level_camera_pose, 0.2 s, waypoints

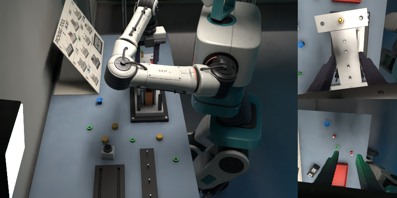R 21 749 1540, 0 100 0, 100 0 -2, 42. L 3 806 1116, 0 100 0, 98 0 21, 56. Base. Camera 981, 1 65 76, 100 -2 0
R505687635500600500600500498042 L501702529500600500598500521056 B500500500

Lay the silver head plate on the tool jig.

L502702530500600500600500507046
